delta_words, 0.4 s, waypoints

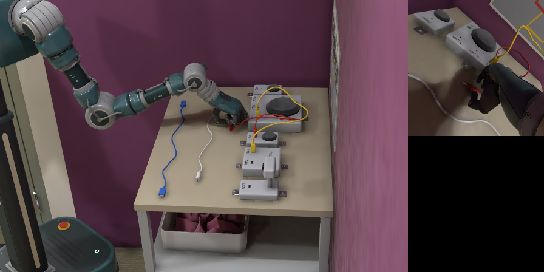R 14 1173 1893, -1 100 7, 100 1 -3, 13, tips 17 27 106, 17 67 108, 6 43 74, -10 40 66, -22 39 60. Base. Camera 1981, -3 54 84, 100 6 0

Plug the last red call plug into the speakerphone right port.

R right 1 down 18 away 2 tipaway 0 close 1t500499500i500500500m500500500l501500500 B500500500
